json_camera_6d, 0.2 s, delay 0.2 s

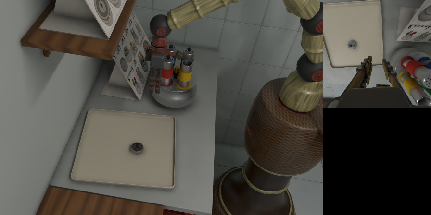R -28 -92 1454, -9 71 69, 6 -69 72, 34. Camera 1168, 9 -72 -69
{"arm": {"position": [-0.028, -0.092, 1.454], "rotation": [-0.994, -0.107, -0.019, 0.060, -0.692, 0.719], "gripper": 0.034}}

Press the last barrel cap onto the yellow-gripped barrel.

{"arm": {"position": [-0.059, 0.002, 1.446], "rotation": [-0.994, -0.102, -0.027, 0.050, -0.685, 0.727], "gripper": 0.034}}
